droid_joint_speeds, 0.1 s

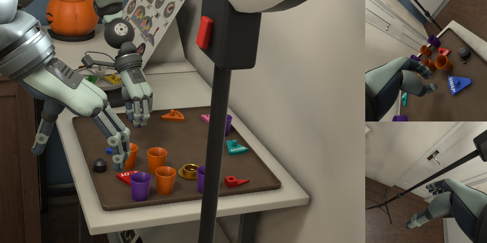R joints 156 -15 -73 107 -73 -24 -2, 426 -366 357, 0 0 -100, 100 0 0, 81, tips 13 -10 103, 18 89 104, 3 90 105, -11 90 102. L joints 138 5 -41 129 -60 -4 -75, 393 257 94, 2 0 -100, -62 78 -1, 20, tips 12 -23 104, 20 -56 106, 5 -56 105, -8 -34 56. Torso joints 703. Base. Camera 583 -973 707, -6 90 -44, 99 9 6

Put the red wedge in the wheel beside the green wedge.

[0.01, 0.00, 0.00, -0.01, 0.00, -0.01, 0.01, 0.00, 0.000, 0.000, 0.000, 0.000, 0.000, 0.000, 0.000, 0.000, 0.000, 0.000, 0.000, 0.000, -0.02, -0.54, 0.54, 0.00, 0.05, 0.24, 0.32, 0.75, 0.000, 0.000, 0.000, 0.000, 0.000, 0.000, 0.000, 0.000, 0.000, 0.000, 0.000, 0.000, -0.004, 0.000, 0.000, 0.00]
